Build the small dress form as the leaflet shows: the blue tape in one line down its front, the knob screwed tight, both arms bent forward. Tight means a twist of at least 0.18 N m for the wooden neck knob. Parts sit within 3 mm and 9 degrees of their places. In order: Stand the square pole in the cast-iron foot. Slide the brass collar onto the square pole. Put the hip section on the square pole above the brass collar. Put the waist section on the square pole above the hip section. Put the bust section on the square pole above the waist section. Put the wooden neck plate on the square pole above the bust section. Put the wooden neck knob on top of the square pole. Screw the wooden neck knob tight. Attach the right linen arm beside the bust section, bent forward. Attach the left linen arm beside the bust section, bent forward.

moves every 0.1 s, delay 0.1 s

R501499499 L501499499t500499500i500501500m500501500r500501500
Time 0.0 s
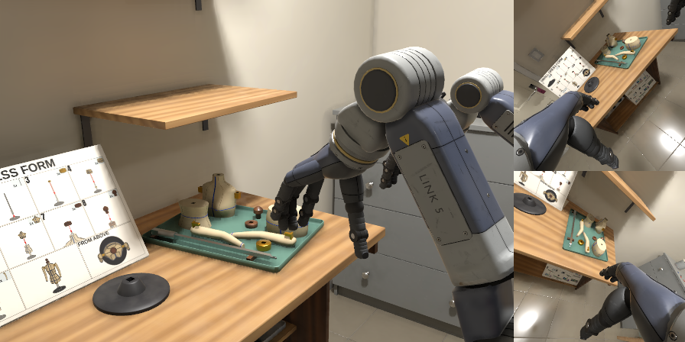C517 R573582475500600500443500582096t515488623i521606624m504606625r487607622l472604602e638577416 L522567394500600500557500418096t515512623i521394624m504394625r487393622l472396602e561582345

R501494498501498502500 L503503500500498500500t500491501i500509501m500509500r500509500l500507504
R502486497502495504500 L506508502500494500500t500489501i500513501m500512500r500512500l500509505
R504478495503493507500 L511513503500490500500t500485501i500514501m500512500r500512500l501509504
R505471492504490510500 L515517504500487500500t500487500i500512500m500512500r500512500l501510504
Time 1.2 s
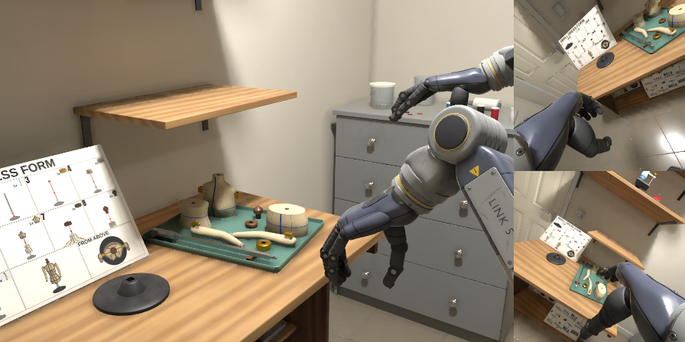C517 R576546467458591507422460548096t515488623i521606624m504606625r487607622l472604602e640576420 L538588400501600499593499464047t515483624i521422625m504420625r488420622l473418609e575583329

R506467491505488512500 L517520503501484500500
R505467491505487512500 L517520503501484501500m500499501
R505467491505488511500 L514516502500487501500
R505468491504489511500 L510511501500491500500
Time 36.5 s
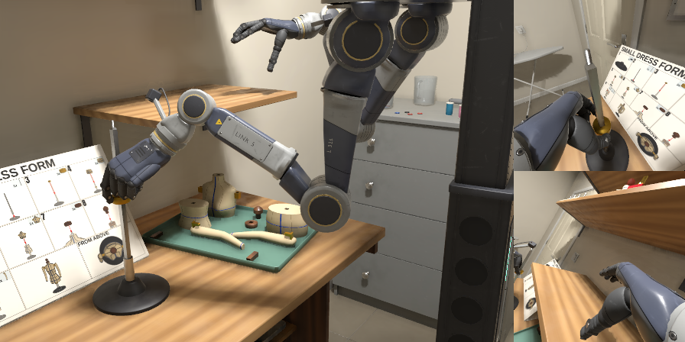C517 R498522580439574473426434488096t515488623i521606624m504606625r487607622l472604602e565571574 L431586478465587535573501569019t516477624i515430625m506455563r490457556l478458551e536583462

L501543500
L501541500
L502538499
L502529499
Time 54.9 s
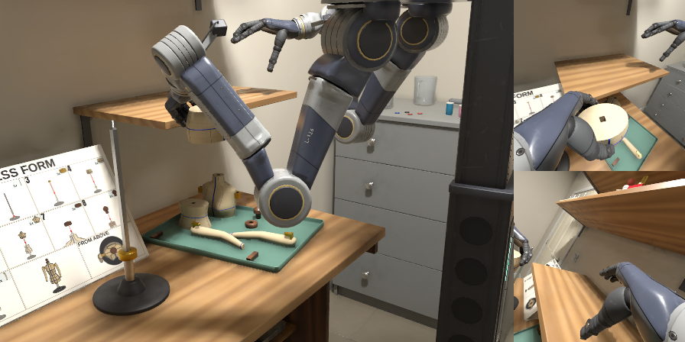C517 R498522580439574473426434488096t515488623i521606624m504606625r487607622l472604602e565571574 L471544496544577545567505426076t515495624i521405625m504404625r488408622l472408608e506571445

L458476479498493499500e473467461
L457480479498494500500e477465462
L456482480498494501500e481463464
L455484481498494501500e483461468
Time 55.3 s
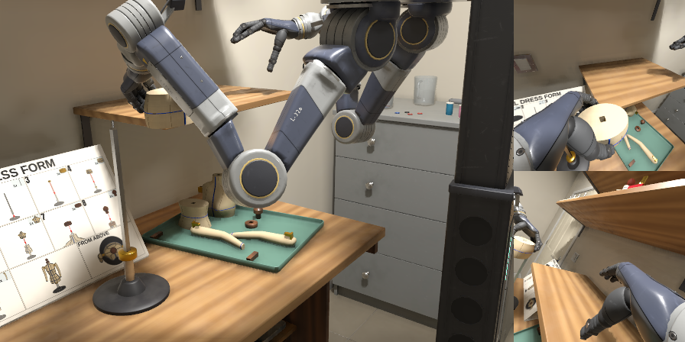C517 R498522580439574473426434488096t515488623i521606624m504606625r487607622l472604602e565571574 L452535486541579547574502433076t515495624i521405625m504404625r488408622l472408608e496556428

L454486482498495501500e483464481
L457488484498496501500e482470494
L466491489499497501500e485477500
L477494492499497501500
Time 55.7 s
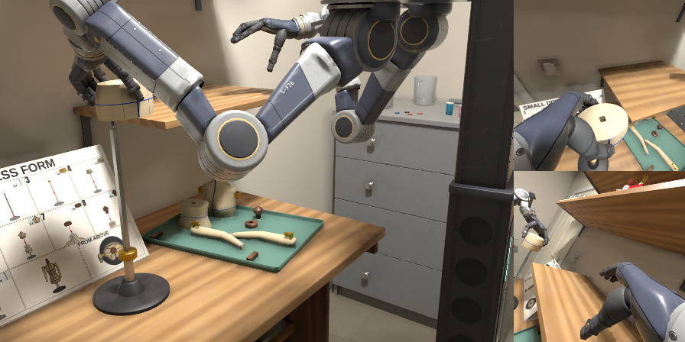C517 R498522580439574473426434488096t515488623i521606624m504606625r487607622l472604602e565571574 L433531478538580547578500437076t515495624i521405625m504404625r488408622l472408608e489542423

L490496497
L499497500
hold
L502499500
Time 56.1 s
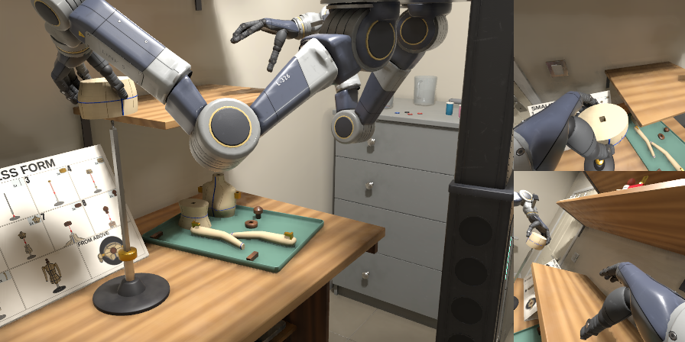C517 R498522580439574473426434488096t515488623i521606624m504606625r487607622l472604602e565571574 L430530477537580547579500438076t515495624i521405625m504404625r488408622l472408608e488540423

hold
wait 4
L503498501
L503498502
hold
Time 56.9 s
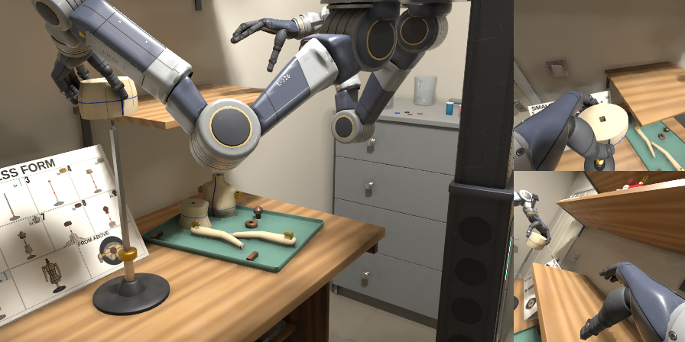C517 R498522580439574473426434488096t515488623i521606624m504606625r487607622l472604602e565571574 L430530477536580547579500439076t515495624i521405625m504404625r488408622l472408608e488540423

hold
L502499500
hold
L502502500
L502505499
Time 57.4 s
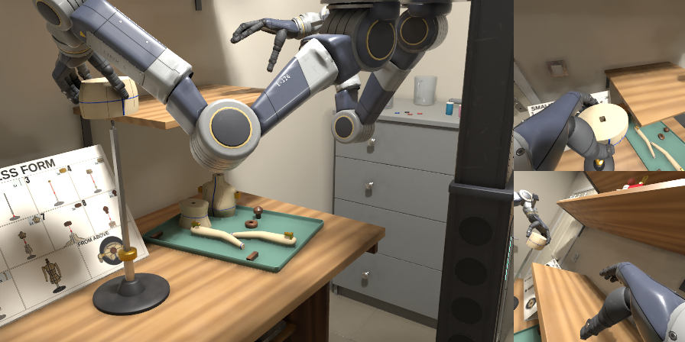C517 R498522580439574473426434488096t515488623i521606624m504606625r487607622l472604602e565571574 L430530477537580547579500438076t515495624i521405625m504404625r488408622l472408608e488540423

L502508499
L502508500
L502508501
L502508501
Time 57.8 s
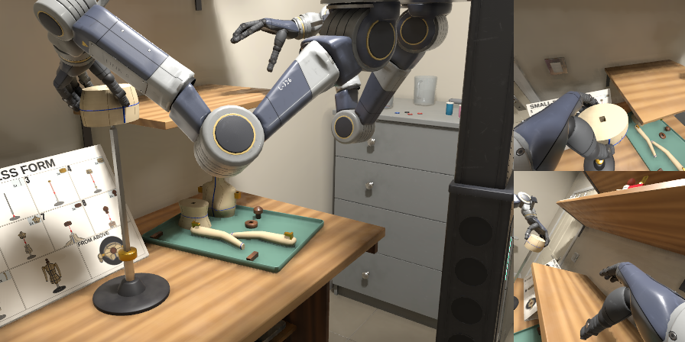C517 R498522580439574473426434488096t515488623i521606624m504606625r487607622l472604602e565571574 L430534477536580547579500439076t515495624i521405625m504404625r488408622l472408608e489543423

L501508500
L501507500
L502504500
hold
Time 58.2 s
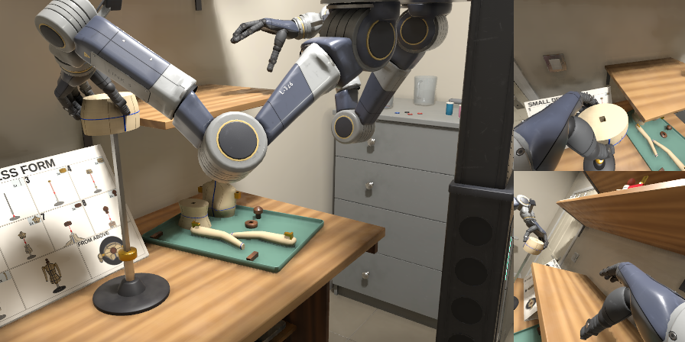C517 R498522580439574473426434488096t515488623i521606624m504606625r487607622l472604602e565571574 L430538477537580547579500438076t515495624i521405625m504404625r488408622l472408608e491545424

hold
hold
L502510501
L502522501
L502532500
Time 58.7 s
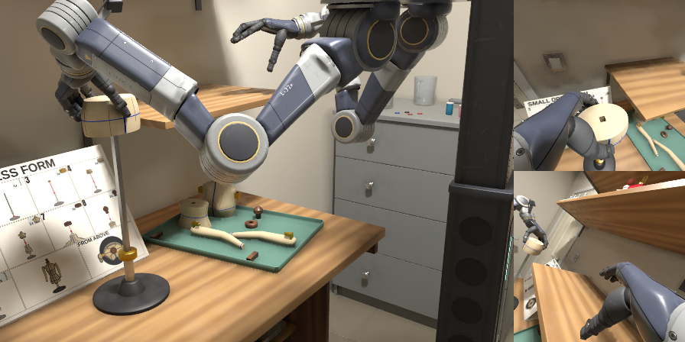C517 R498522580439574473426434488096t515488623i521606624m504606625r487607622l472604602e565571574 L430541477536580547579500439076t515495624i521405625m504404625r488408622l472408608e492548424

L501537500
L501540500e514518503
L502540500500500500500e514516503
L502540500e514516505
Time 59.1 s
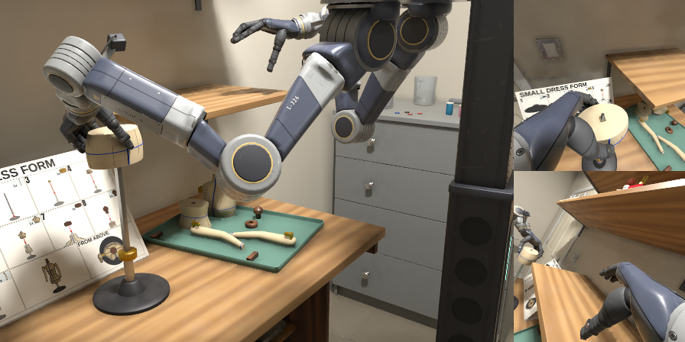C517 R498522580439574473426434488096t515488623i521606624m504606625r487607622l472604602e565571574 L430558477537580547579500438076t515495624i521405625m504404625r488408622l472408608e498556426

L502541500e513516506
L502541500e512514506
L502540500
L501540500
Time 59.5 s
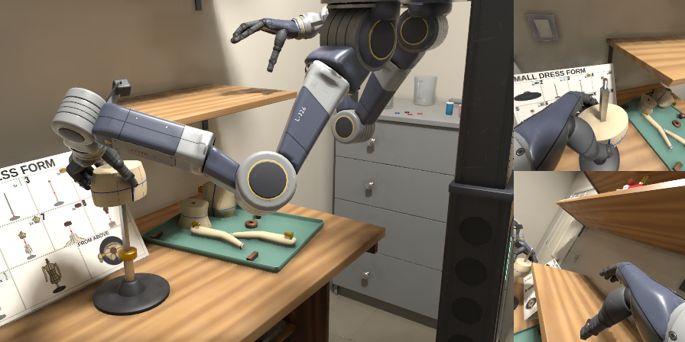C517 R498522580439574473426434488096t515488623i521606624m504606625r487607622l472604602e565571574 L430577477537580547579500438076t515495624i521405625m504404625r488408622l472408608e504563429

L501540500
L502538500
L502535500
L502527501
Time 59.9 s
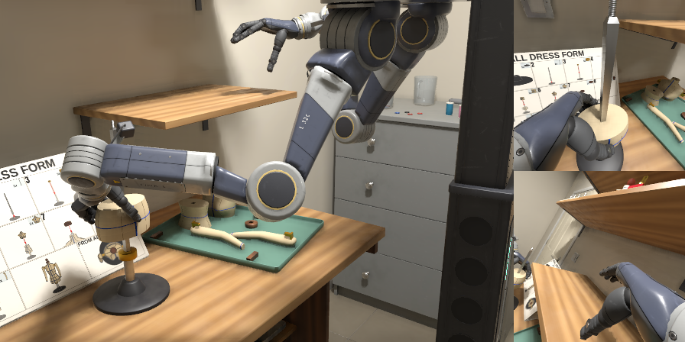C517 R498522580439574473426434488096t515488623i521606624m504606625r487607622l472604602e565571574 L430595477537580547579500438076t515495624i521405625m504404625r488408622l472408608e507567432

L501517500
L501507500
hold
hold
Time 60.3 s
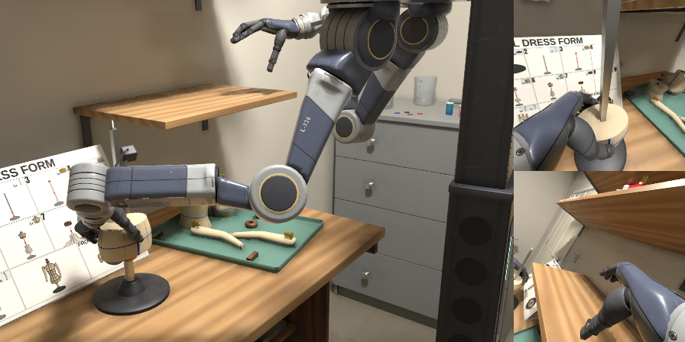C517 R498522580439574473426434488096t515488623i521606624m504606625r487607622l472604602e565571574 L430601477537580547579500438076t515495624i521405625m504404625r488408622l472408608e507568433

L502500500t500490500i499505501m500504500r500502500
Lt501500500i500501500m500501500r500501500
Lt500502500i500499500m500498500r500498500l500498500
Lt500503500i500497500m500497500r500497500l500497499
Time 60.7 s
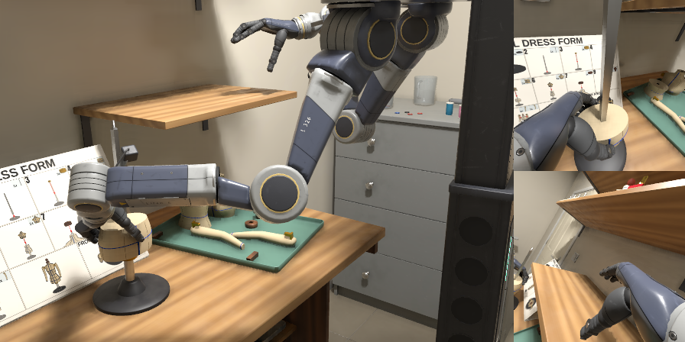C517 R498522580439574473426434488096t515488623i521606624m504606625r487607622l472604602e565571574 L430601477536580547579500439079t516497624i521404625m504403625r488408622l472408608e508568433

Lt500503500i500496500m500496500r500495500l500496498
Lt500510500i500494500m500493500r500492500l500492496
Lt500514499m500493501r500489500l500490495
Li500495499m500495500r500490500
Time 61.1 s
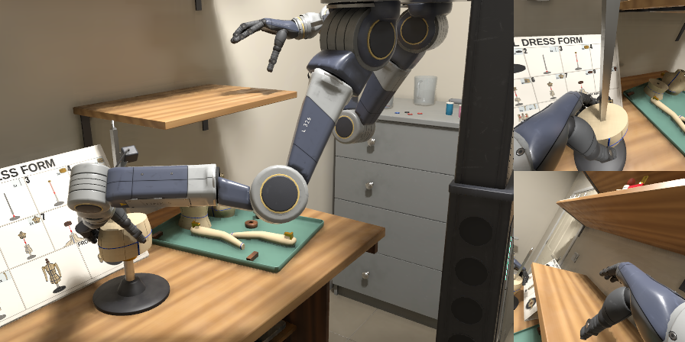C517 R498522580439574473426434488096t515488623i521606624m504606625r487607622l472604602e565571574 L430602477537580547579500439096t516507624i521396625m504396625r488399622l473402606e508568434

hold
Lt499501500r500498500l500497498
Ll500498499
hold
hold
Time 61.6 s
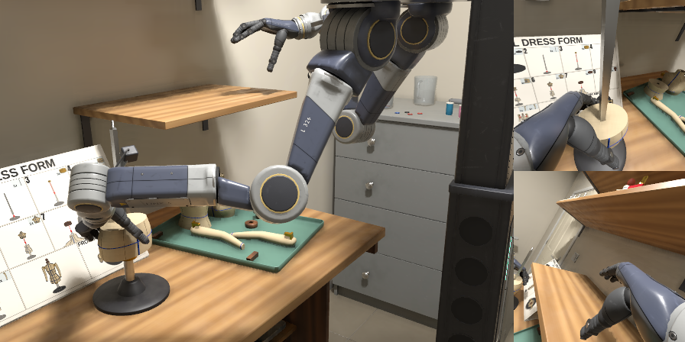C517 R498522580439574473426434488096t515488623i521606624m504606625r487607622l472604602e565571574 L430602477537580547579500439096t515513623i521394624m504394625r488393622l473397603e508568433

hold
hold
hold
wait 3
L496489495
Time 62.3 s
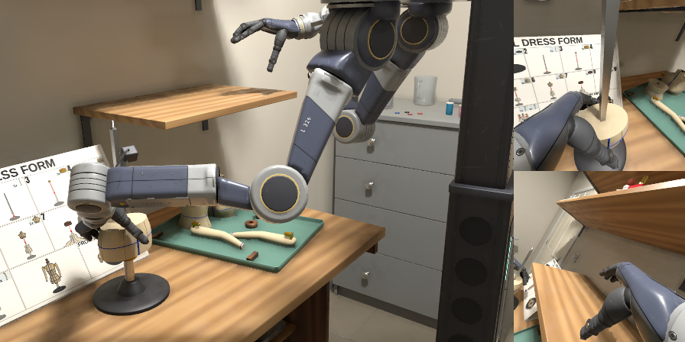C517 R498522580439574473426434488096t515488623i521606624m504606625r487607622l472604602e565571574 L430602477537580547579500439096t515512623i521394624m504394625r488393622l472395602e508568433

L491479489e489489491
L489472484500499500500e486485489
L488472482500498500500t500492501i500504501m500505500r500504500l500503502e488485490
L491481482500493502500t500491501i500511501m500511500r500512500l500509505
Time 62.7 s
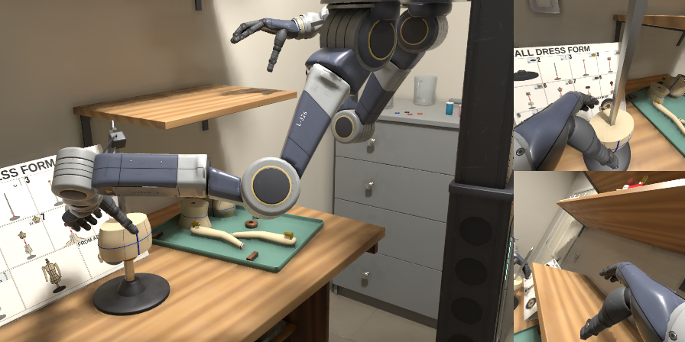C517 R498522580439574473426434488096t515488623i521606624m504606625r487607622l472604602e565571574 L425591471536580548580500440096t515511623i521395624m504395625r488394622l472396602e503562429

L496494482499487503500t500492501i500507501m500506500r500511500l500508504
L501501485497484504500t500495500i500505500m500506500r500504500l500504502
L504502489496483504500t500496500m500501500r500502500l500501501
L507501493496483502500t501491501i500504501m500503500
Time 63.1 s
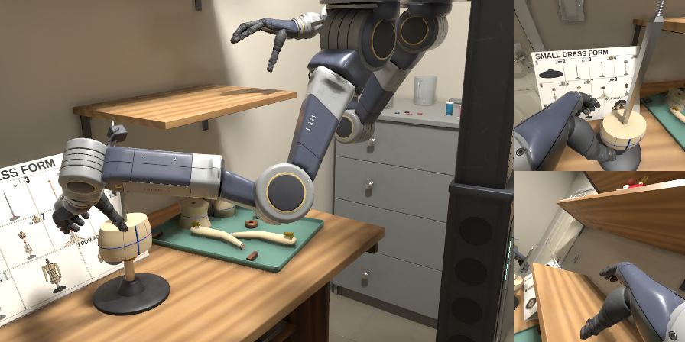C517 R498522580439574473426434488096t515488623i521606624m504606625r487607622l472604602e565571574 L424591464520584551591503459082t515501624i521404625m504403625r488403622l472403606e512568429

L509499496495483501500t501500500i500501500
L511496499494483501500t500502500
L513493501494483500500
L515492503494483500500
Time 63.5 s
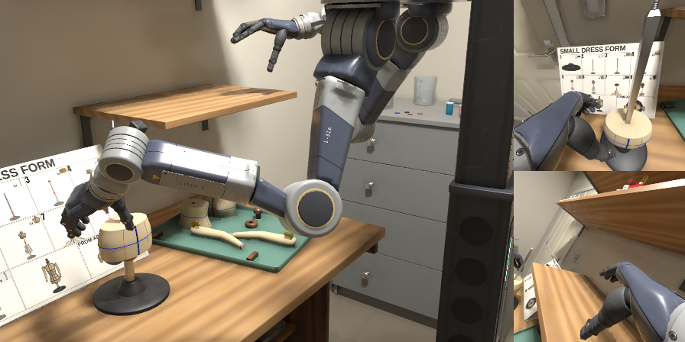C517 R498522580439574473426434488096t515488623i521606624m504606625r487607622l472604602e565571574 L428589463507588548599501485081t515501624i521405626m504405625r488405622l472405607e522575433

L517491505493484499500
L519490507493484498500
L520490509493483498500
L522491512493484497500
